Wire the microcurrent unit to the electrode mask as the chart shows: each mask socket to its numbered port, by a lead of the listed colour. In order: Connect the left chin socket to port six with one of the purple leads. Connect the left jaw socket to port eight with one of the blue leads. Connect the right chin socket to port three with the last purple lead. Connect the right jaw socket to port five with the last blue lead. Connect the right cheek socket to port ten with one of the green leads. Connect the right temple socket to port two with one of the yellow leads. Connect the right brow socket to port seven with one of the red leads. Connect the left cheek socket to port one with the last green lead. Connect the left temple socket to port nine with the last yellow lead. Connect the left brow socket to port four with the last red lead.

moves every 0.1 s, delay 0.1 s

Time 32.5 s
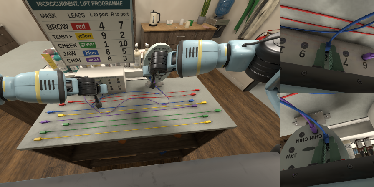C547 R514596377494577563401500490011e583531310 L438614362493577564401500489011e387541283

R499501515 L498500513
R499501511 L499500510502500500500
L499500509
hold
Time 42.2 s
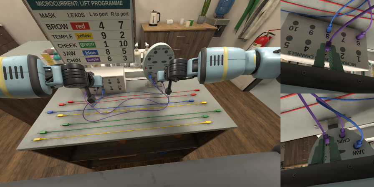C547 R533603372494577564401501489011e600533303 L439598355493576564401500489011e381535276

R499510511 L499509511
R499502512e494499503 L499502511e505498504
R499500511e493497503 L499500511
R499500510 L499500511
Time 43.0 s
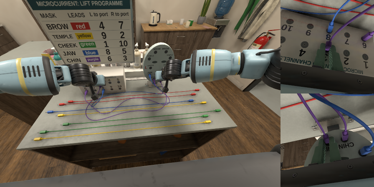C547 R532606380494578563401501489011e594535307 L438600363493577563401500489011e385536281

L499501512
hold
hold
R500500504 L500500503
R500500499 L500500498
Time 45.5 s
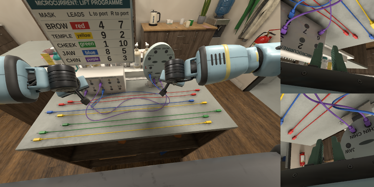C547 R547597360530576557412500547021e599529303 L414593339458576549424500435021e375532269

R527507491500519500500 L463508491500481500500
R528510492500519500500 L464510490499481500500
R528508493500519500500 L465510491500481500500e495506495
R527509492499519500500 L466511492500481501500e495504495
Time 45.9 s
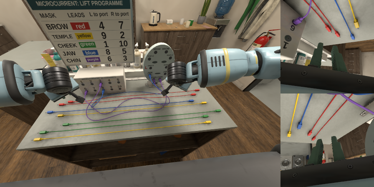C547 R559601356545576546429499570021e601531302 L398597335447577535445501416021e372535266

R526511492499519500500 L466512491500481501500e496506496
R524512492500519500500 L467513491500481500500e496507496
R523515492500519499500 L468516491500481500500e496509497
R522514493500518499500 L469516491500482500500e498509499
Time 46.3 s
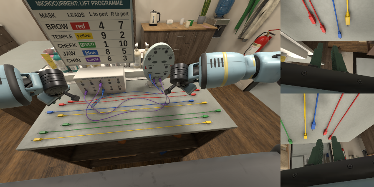C547 R570606352557576531452500588021e602535302 L383603331438577519472501404021e370538264

R520514493500518500500 L470517491499482500500e499509500
R517511494501519501500 L473515492500481500500e500508501
R513511493500518500500 L478514492500482500500e502508504
R509507495500516500500 L484510494500485500500
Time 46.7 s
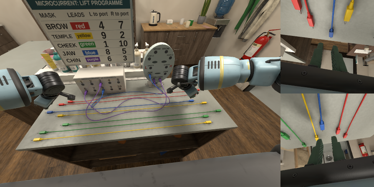C547 R578611349563576515478500598021e603539302 L372610327436577500499500400021e370541264

R506504497500512500500 L489506496500488500500
R504503498500507500500 L495504498500493500500
hold
L500499500
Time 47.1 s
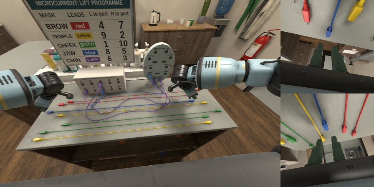C547 R580613349564576507490499599021e602540303 L369612326437577493511500401021e370543265

hold
hold
hold
R502512501499500500500 L497513501
R503524502499499501500 L495524502500499501500
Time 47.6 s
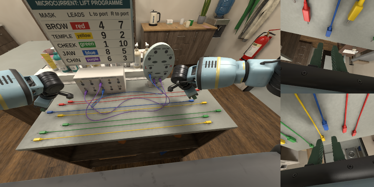C547 R580613349564576507489499599021e602541303 L369612327436577494510500401021e370544265

R502525502 L496526501
R501518501 L499519501
R500510500 L500511500
hold
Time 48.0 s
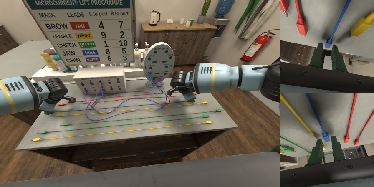C547 R581622349564577507489500599021e601546304 L367622327436576493512500401021e372548267

R500500500500500500500
R500500500500500500479 L500500500500500500479
hold
R500500500
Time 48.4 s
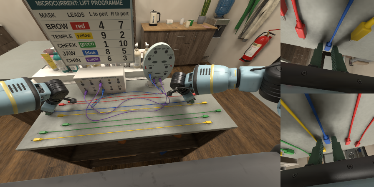C547 R581623349564577507489500599011e601546304 L367622327436576493511500401012e372548267

hold
hold
hold
R499495501500499500500 L506490497500501500500
R498490501500497500500 L512478495500503500500e497487496
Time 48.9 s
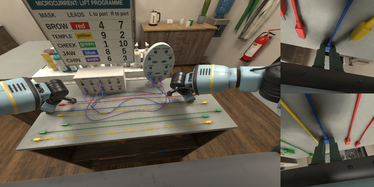C547 R580622349564577507488500599011e601545304 L368621326436576493511500401011e371547267

R497483502500492500500 L518468493500509500500e494481491
R496479504500486499500 L522463492499514500500e491481486
R495475505500483499500 L529463493499517500500e493482488
R494474505500482500500 L534467493500518500500
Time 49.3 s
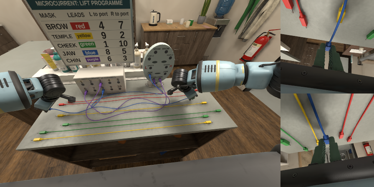C547 R579614351562576519470500595011e604540302 L378606324436576505492500400011e369539262

R492473506500482500500 L540473494500518500500
R491473505500482500500 L543478495499518500500
R489473505500482500500 L544480496499518500500e509486509
R488474506500482500500e507484492 L545481497500518500500
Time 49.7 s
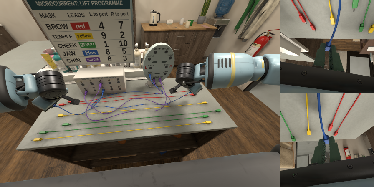C547 R574601353554577535445500584011e608533298 L397595321439576523464500407011e370534263

R487475506500482500500e504484493 L546483499500518500500
R486475506500482500500 L547485501500518500500
R484476506500482500500 L548488505500518500500
R482477506500482500500 L549491510500518500500
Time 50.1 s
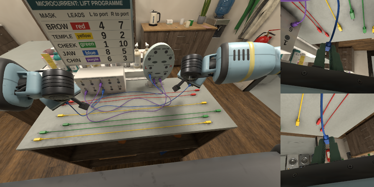C547 R568591356542577548424501566011e610527295 L417588322447576539440500420011e377529270

R479479506501482500500 L549495515499518499500e524494522
R477482507501482500500 L548498518500519499500e524493520
R474488508500482500500 L547499520500519500500e526496520
R472493509500481500500 L548499520500518500500e525498519
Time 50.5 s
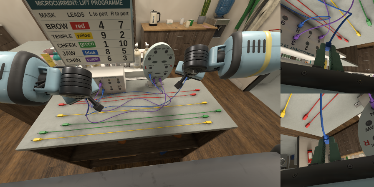C547 R558583359528576558410500543011e610523294 L438586329460576551421499439011e388526280

R472498511500481500500 L549500521500518499500e527499518
R475501512500482500500 L546501521500519499500e525500515
R478502514500482500500 L540501525500519500500e520502512
R481501516501482500500 L532501531501519500500e513503508
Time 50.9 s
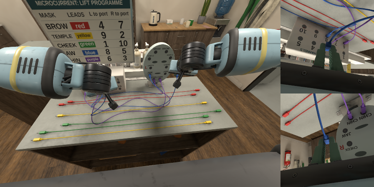C547 R547583364511577563401501516011e608524295 L458587339475576560407499463011e399526287

R484501516501482500500 L522502535501519499500
R487502514500483500500 L513503534500517499500
R491501511500487500500 L507502529500512499500
R495500507500493500500 L504501522500507500500
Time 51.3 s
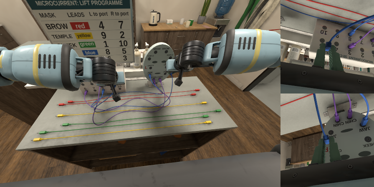C547 R541584370496576565400501492011e609526296 L465588353491576564401500486011e400529288

R498500503500497500500 L502501512
R499500501 L500501503500501500500
hold
hold
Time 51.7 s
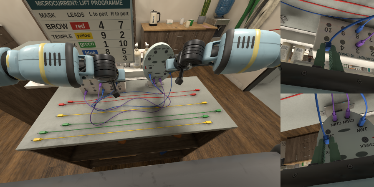C547 R540584371494576564401501489011e608526296 L466588356493576564401499490011e401530289

hold
hold
R500512501 L500511501
R500524502e497508504 L500522502e504509504
R500530505 L501528505e505513505
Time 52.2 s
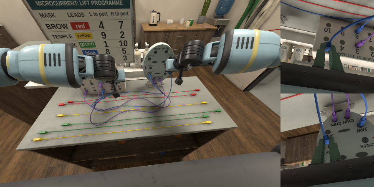C547 R541587371494576564401501489011e608528297 L466591356492576564401499489011e401532290

R499525507 L500524507e504513504
R499517509 L499517509e503510503
R499505512 L499506512e503504502
R499500512 L499501512
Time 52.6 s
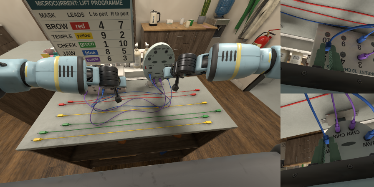C547 R540596375494576564401501489011e605531299 L466600360492576564401499489011e403536291

R499499511 L499499511
R499500511 L499499510
R499500512 L499500511
R499500514 L499500514
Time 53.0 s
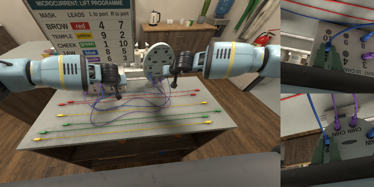C547 R540596379494577564401501489011e603532302 L465600364493577564401499489011e405537293

R499500515 L499500514
L499500513
hold
R500501510502500501500
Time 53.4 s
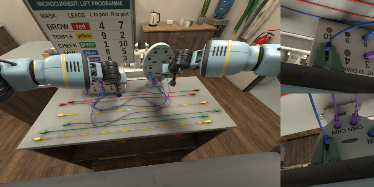C547 R539596381494577563401501489011e601532303 L465600367492577563401499489011e405538293

hold
R500501509
R500500504 L500500504
R501500499 L500500499
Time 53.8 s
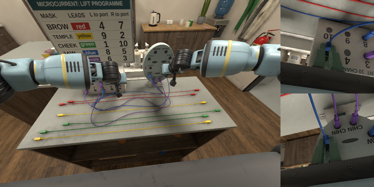C547 R539596381494577563401501489011e602532302 L465600367492577563401499489011e405538293

R501500498 L500500498
hold
hold
R500500499500500499510 L500500500500500500510
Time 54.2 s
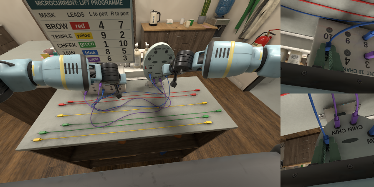C547 R540596380493576564401500489011e603532301 L465600365493576564401499490011e404538292

R500500500
R500500499500500500500
R500499498 L501499497
R501495493 L501495493
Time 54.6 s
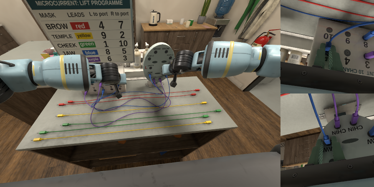C547 R540596380494576564401501489021e603532301 L465600365493576564401499490011e404538292

R502489487500501500500 L502489486e496490497
R503483480500503500500 L501482480500497500500e496485496
R506482477500506500500 L499482477500493500500e499486497
R512485475500512500500 L494485474500488500500e498489497
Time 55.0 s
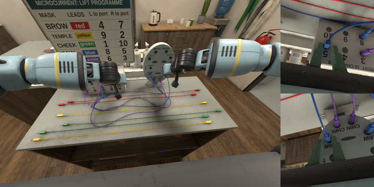C547 R541591374495576564400501492021e607528298 L465595359491576564401499486021e403533291

R519490473500517500500 L487488472500483500500e498490497
R525495472500519500500 L480493470500481500500e495492496
R530499473500519500500 L475497470500481500500
R533504477499519500500 L471502473500481501500
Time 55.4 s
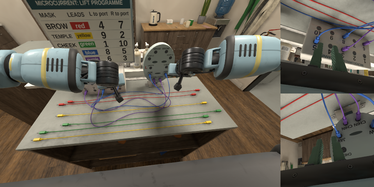C547 R550587362511576564401500517021e612526294 L459590346476576560407500463021e400530289

R536506481499519500500e512499490 L468504477500481501500
R537509483500519500500 L466507479499480500500
R536509483500519500500 L466508480499480500500
R536510483499520500500 L466508480500481500500e488503493
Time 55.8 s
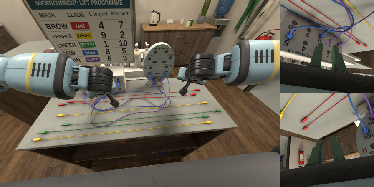C547 R565589353528576558410500543021e618528289 L445592336460576551421500438021e395531286

R537510484499520499500 L466508480500481500500
R536512483500519499500 L467508480500481500500
R535513483500519500500 L467511480500481501500
R535514484500519500500 L468511480500481501500
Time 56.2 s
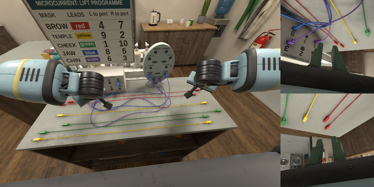C547 R581594346544576548426500568021e623531285 L431596327448576538442500418021e388534282

R534515484500519500500 L468512480500481500500e486507490
R533517484500518500500 L469514480500481500500e485507489
R532518484500519500500 L470515480500481500500e486509489
R531520484500519500500 L471516481499481500500
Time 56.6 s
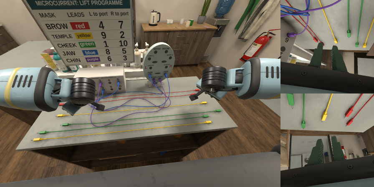C547 R596601339555576534448500585021e628536281 L417602319439576521468501405021e382538277

R529521485499519500500 L472517482499482500500
R527519486499519500500 L475516483500482500500
R523516487500518500500 L479514485500482500500
R517512490500515500500 L484510488500484500500
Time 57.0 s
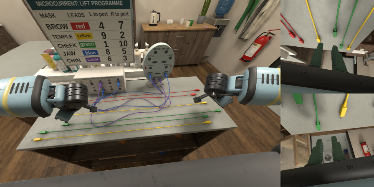C547 R608610333563576516475501597021e630540279 L405609311436576503495500400021e376543273

R512509493500512500500 L489507492500487500500
R506504497500507500500 L495503496500493500500
hold
hold
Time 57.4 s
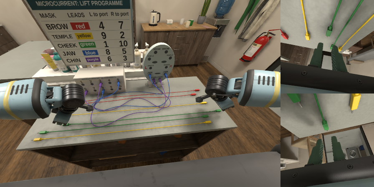C547 R613613330564576506489501599021e630541279 L401612308436577493511500401021e375545271

hold
R502513501500499501500 L499512502e502503503
R503524502501499501500e498505504 L498524503500501500500e503508504
R503525501 L498525502e504512504
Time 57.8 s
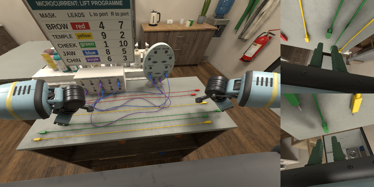C547 R614618330564577507489500599021e630542279 L401617308436577493510500401021e376546272

R500518501 L499518501e502507502
R500512499 L500512499
R500504500500499500500
hold
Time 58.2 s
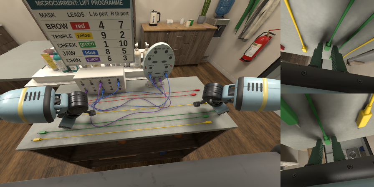C547 R614623331564577508488500599021e629544281 L401622308436576494510500400021e377549273

R500500500500500500479 L500500500500500500479
hold
hold
hold
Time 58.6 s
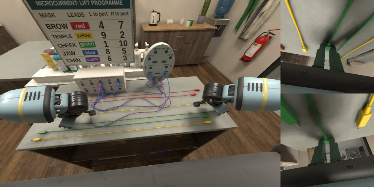C547 R614623331564577508488500599011e629544281 L401622308436576494510500400011e377549273

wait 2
R497492501500499500500 L502493502501501500500
R494484503500497500500 L504485504501503499500
R491475506500493500500 L506476507502508498500
R488468508500488500500 L508471509504513497500
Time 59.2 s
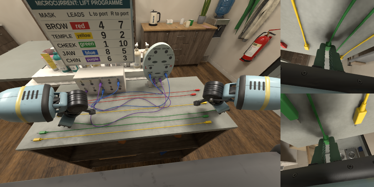C547 R612618331563577510485500599011e629542280 L402618310436577497506501400011e376546272

R486465510500484500500 L511468512505516496500
R484465510500483499500 L515469514505518496500e497481494
R482467511500483499500 L519472517505518496500
R479468511500484500500 L523476519505518496500
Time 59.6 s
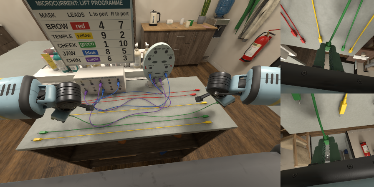C547 R605603336560576525462500592011e631537277 L408604315442580518482509402011e374538269

R477469511500484500500e498486500 L527479521505518496500
R477469512500483500500e496484501 L529481522505518496500
R477469512500483500500 L530485522505518495500
R476469512500483500500 L531488523506518495500
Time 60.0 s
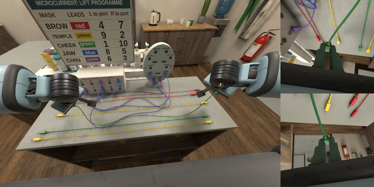C547 R595590341551577539440500580011e629531277 L419595324455581538457517411011e376534271

R475471511500483499500 L532492523506518496500
R474472512500483500500 L533493523505518496500e507496507
R471475513500484500500 L533496523505519495500e507498506
R469478514500484500500 L533498523505518495500e505503506
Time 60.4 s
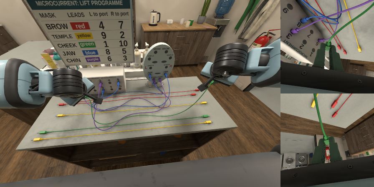C547 R584577346540577550422500562011e627525279 L434591335473579554436527428011e379534274

R465483515500483500500 L532501524505518495500e506505507
R464489516500483500500 L530501526506518495500e505506506
R463493517500483500500 L524501528506518495500e502507503
R462497516500483500500 L520503529505518496500
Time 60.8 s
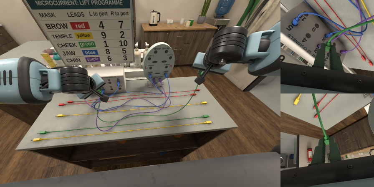C547 R569570352527576559409501541011e621521284 L447591345494576565422537450011e381536277

R461499516500483500500 L517508526505518496500
R462500516500483500500e485496513 L515513520506518495500
R465501517500483500500e484495512 L513517513505518495500
R469500519501483501500e487498510 L512518507505517495500
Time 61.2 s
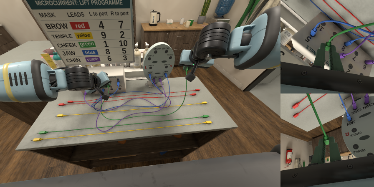C547 R552570360511577563401501516011e613520290 L454595356517570569414545476011e381541277

R475502521500484501500e491504509 L511519504503511497500
R480502522500485500500 L509517503502505499500
R486503518500489500500 L508514503501502500500
R491500513501493500500 L507509503500501499500
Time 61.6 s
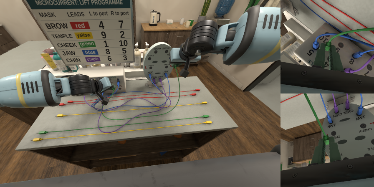C547 R542571368496577564400501493011e609521293 L459602357529566569413548491011e381547277

R496501506 L504506500
hold
hold
hold
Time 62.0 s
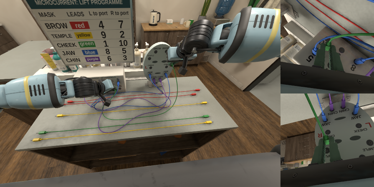C547 R540571371494577564401501489011e608521294 L461604358530566569413549491011e382548278

R500512501 L504509501
R500523502 L508517502e508508506
R500529505 L510520503
R500525508 L510518503
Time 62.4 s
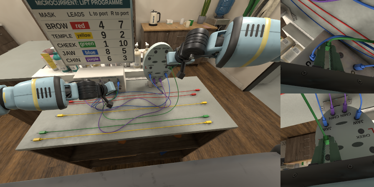C547 R540579372494577564401501489011e608525296 L463610359530566569413549491011e384551280

R499518510 L506513504
R499505512 L502504507
R499499512 L500500508
R499500511 L499501509
